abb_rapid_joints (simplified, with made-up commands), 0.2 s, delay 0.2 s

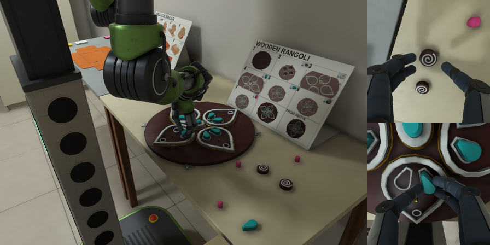R joints -34 -18 91 41 -62 100, 261 -23 41, -2 -2 -100, 14 -99 2, 15, tips 0 -17 146, 12 15 147, -12 16 147. L joints 44 15 57 36 -90 61, 423 464 46, 0 0 -100, 36 -93 0, 42, tips 0 30 145, 12 -29 147, -12 -29 147. Torso joints 808. Base. Camera -180 -726 598, 45 72 -53, 83 -56 -5
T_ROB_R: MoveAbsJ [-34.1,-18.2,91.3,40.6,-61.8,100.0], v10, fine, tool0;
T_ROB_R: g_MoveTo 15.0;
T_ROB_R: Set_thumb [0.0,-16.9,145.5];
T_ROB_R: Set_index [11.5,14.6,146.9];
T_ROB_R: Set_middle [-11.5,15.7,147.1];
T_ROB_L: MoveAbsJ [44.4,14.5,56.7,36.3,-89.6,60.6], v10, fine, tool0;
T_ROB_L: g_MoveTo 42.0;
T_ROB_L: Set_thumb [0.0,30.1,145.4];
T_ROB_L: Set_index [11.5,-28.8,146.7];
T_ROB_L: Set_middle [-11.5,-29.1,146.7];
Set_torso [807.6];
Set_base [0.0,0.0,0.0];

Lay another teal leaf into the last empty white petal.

T_ROB_R: MoveAbsJ [-33.9,-17.8,89.9,41.0,-61.3,99.2], v30, fine, tool0;
T_ROB_R: g_MoveTo 0.3;
T_ROB_R: Set_thumb [0.0,-11.6,143.8];
T_ROB_R: Set_index [11.5,11.2,145.7];
T_ROB_R: Set_middle [-11.5,10.9,145.8];
T_ROB_L: MoveAbsJ [44.4,14.6,56.6,36.3,-89.6,60.6], v10, fine, tool0;
T_ROB_L: g_MoveTo 42.2;
T_ROB_L: Set_thumb [0.0,30.4,145.4];
T_ROB_L: Set_index [11.5,-29.5,146.9];
T_ROB_L: Set_middle [-11.5,-29.0,146.7];
Set_base [0.2,0.2,0.0];
